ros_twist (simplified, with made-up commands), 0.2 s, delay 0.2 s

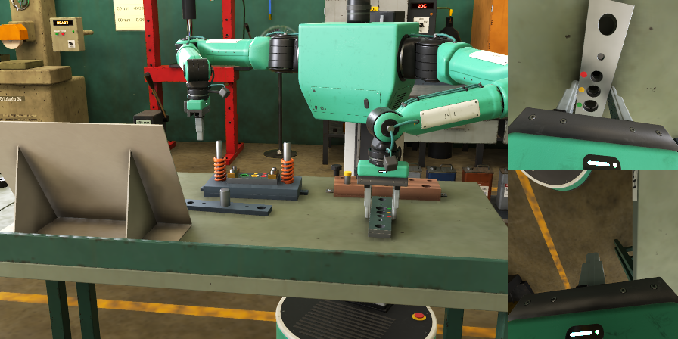R 355 -398 91, 0 1 -100, 92 39 0, 0. L 548 284 17, 0 0 -100, 34 -94 0, 48. Base. Camera 1749 728 474, -80 -53 -27, -55 84 -2

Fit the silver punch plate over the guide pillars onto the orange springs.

right_twist: {linear: {x: -0.003, y: 0.000, z: 0.001}, angular: {x: 0.00, y: 0.00, z: 0.00}}
right_gripper: {position: 0.000}
left_twist: {linear: {x: 0.007, y: -0.163, z: 0.163}, angular: {x: 0.00, y: 0.00, z: 0.74}}
left_gripper: {position: 0.038}
cmd_vel: {linear: {x: 0.000, y: 0.000}, angular: {z: 0.00}}
